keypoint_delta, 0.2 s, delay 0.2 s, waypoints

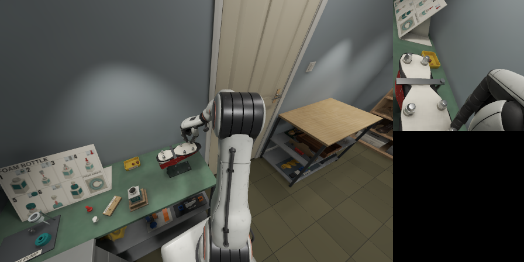R -48 622 639, -6 100 1, -94 -6 32, 0, tips 21 49 177, 23 79 179, 9 61 98, -14 57 88, -30 57 79. Base. Camera 835, 0 65 76, 100 0 0

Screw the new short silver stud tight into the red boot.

R499501500497499494513501503t502520494i504477491m500500495r500501495l500501496 B500500500
